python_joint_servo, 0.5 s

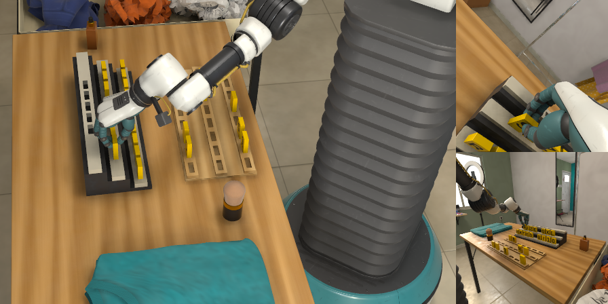R joints 31 17 50 -20 -58 46, 551 -489 101, -8 -13 -99, 68 -74 4, 6, tips 15 37 124, 24 58 125, 7 58 125, -10 43 56, -22 41 51. Torso joints 437. Base. Camera 1541 267 1322, -64 -30 -71, -48 87 6
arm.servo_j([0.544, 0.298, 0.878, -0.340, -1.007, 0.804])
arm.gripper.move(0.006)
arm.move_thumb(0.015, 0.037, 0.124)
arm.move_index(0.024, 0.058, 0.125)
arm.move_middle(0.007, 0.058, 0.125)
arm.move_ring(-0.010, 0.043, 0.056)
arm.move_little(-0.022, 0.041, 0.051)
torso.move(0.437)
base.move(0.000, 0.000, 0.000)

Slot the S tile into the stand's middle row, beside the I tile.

arm.servo_j([0.553, 0.293, 0.830, -0.356, -0.969, 0.823])
arm.gripper.move(0.000)
arm.move_thumb(0.016, 0.049, 0.120)
arm.move_index(0.023, 0.053, 0.123)
arm.move_middle(0.006, 0.052, 0.122)
arm.move_little(-0.021, 0.041, 0.051)
